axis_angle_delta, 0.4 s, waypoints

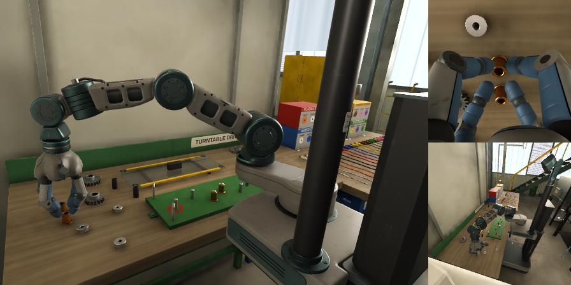R 428 521 51, 0 0 -100, 71 71 0, 28, tips 0 -23 158, 25 0 157, 0 24 158, -24 0 157. Base. Camera -292 566 443, 77 -56 -30, -57 -82 6

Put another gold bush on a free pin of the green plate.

position: 0.1 -0.1 -2.4; gripper: 2.0; thumb: 0.0 0.5 -0.2; index: -0.6 0.0 -0.2; middle: 0.0 -0.7 -0.2; ring: 0.6 0.0 -0.2
base: 0.0 0.0 0.0
